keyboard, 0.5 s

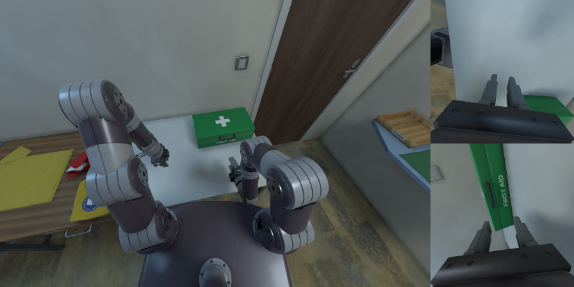R 92 723 379, -26 32 91, 6 95 -32, 50. L -262 671 355, 3 99 12, -21 -11 97, 24. Base. Head 0 54. Camera 843, 0 82 58, 100 0 0

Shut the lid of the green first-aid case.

R> s1 L> s1
